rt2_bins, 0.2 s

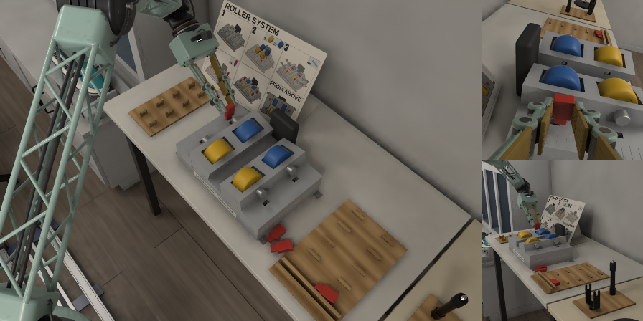R 787 329 140, -5 -79 -61, -99 -1 10, 29. Camera 230 -343 1092, 39 41 -82, 75 -66 2

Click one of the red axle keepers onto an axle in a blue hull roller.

0 129 126 125 125 114 125 228
